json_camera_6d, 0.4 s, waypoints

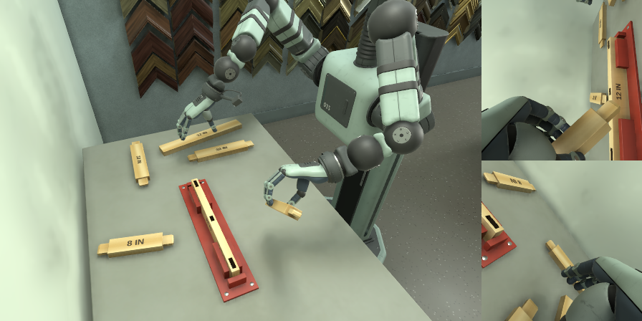R -125 -82 937, -1 78 63, -92 24 -31, 81, tips 13 -10 103, 18 89 104, 3 90 105, -11 90 102. L 77 88 660, -48 86 16, 88 48 2, 22, tips 12 -21 104, 17 -56 105, 3 -56 105, -11 -55 102. Base. Camera 637, 1 -78 -63
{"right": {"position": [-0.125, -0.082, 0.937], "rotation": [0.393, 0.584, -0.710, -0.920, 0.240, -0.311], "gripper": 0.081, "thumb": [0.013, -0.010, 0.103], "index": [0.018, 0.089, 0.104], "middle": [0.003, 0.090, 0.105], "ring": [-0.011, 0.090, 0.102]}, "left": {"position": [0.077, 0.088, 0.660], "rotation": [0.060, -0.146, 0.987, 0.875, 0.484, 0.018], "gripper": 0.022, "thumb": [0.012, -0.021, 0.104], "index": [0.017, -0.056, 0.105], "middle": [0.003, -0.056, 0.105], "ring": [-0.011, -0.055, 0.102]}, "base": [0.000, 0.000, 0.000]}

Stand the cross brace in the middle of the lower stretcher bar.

{"right": {"position": [-0.125, -0.082, 0.938], "rotation": [0.393, 0.584, -0.711, -0.919, 0.240, -0.311], "gripper": 0.081, "thumb": [0.013, -0.010, 0.103], "index": [0.018, 0.089, 0.104], "middle": [0.003, 0.090, 0.105], "ring": [-0.011, 0.090, 0.102]}, "left": {"position": [0.008, 0.072, 0.683], "rotation": [0.214, 0.267, 0.940, 0.696, 0.633, -0.338], "gripper": 0.007, "thumb": [0.012, -0.045, 0.096], "index": [0.017, -0.042, 0.100], "middle": [0.003, -0.050, 0.103], "ring": [-0.010, -0.051, 0.101]}, "base": [0.000, 0.000, 0.000]}
